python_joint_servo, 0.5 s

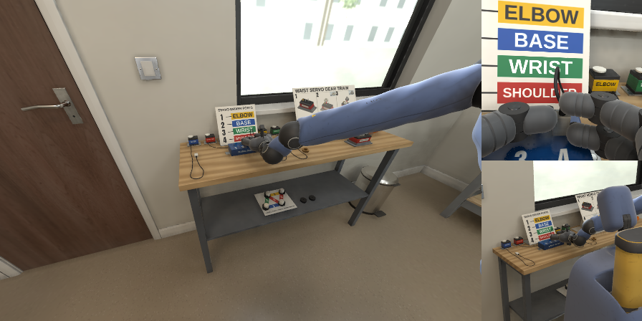R joints 119 38 -124 125 -29 -64 -127, 884 -104 60, 97 12 -21, 13 -99 2, 4, tips 0 -16 159, 15 7 160, -15 16 160. Torso joints 339. Base. Head -2 32. Camera 143 -7 397, 85 -3 -53, -4 -100 0
arm.servo_j([2.069, 0.667, -2.171, 2.175, -0.506, -1.110, -2.222])
arm.gripper.move(0.004)
arm.move_thumb(0.000, -0.016, 0.159)
arm.move_index(0.015, 0.007, 0.160)
arm.move_middle(-0.015, 0.016, 0.160)
torso.move(0.339)
base.move(0.000, 0.000, 0.000)
head.move(-0.036, 0.560)

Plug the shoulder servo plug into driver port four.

arm.servo_j([2.070, 0.668, -2.170, 2.178, -0.510, -1.111, -2.220])
arm.gripper.move(0.015)
arm.move_thumb(0.000, -0.020, 0.159)
arm.move_index(0.015, 0.018, 0.160)
arm.move_middle(-0.015, 0.019, 0.160)
head.move(-0.037, 0.561)
